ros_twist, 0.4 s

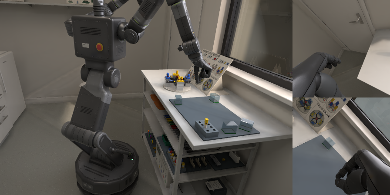R 19 -630 1031, 0 0 -100, 79 -61 0, 0, tips 14 38 125, 18 50 125, 7 44 72, -10 41 64, -21 39 58. L 499 -69 1339, 0 0 -100, -100 0 0, 96, tips 15 12 123, 21 -106 124, 4 -106 125, -13 -107 122, -28 -104 102. Base. Camera -1015 -754 1367, 84 36 -41, 41 -91 4

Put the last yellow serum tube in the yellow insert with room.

right_twist: {linear: {x: -0.173, y: -0.074, z: -0.002}, angular: {x: 0.01, y: 0.00, z: -0.80}}
right_gripper: {position: 0.019}
right_thumb: {thumb_x: 0.000, thumb_y: -0.039, thumb_z: 0.000}
right_index: {index_x: -0.004, index_y: 0.044, index_z: 0.003}
right_middle: {middle_x: 0.000, middle_y: 0.000, middle_z: 0.004}
right_ring: {ring_x: 0.000, ring_y: 0.000, ring_z: 0.004}
right_little: {little_x: -0.001, little_y: 0.000, little_z: 0.003}
left_twist: {linear: {x: -0.002, y: 0.000, z: 0.001}, angular: {x: 0.00, y: 0.00, z: 0.00}}
left_gripper: {position: 0.096}
left_thumb: {thumb_x: 0.000, thumb_y: 0.000, thumb_z: 0.000}
left_index: {index_x: 0.000, index_y: 0.000, index_z: 0.000}
left_middle: {middle_x: 0.000, middle_y: 0.000, middle_z: 0.000}
left_ring: {ring_x: 0.000, ring_y: 0.000, ring_z: 0.000}
left_little: {little_x: 0.000, little_y: 0.000, little_z: 0.000}
cmd_vel: {linear: {x: 0.000, y: 0.000}, angular: {z: 0.000}}
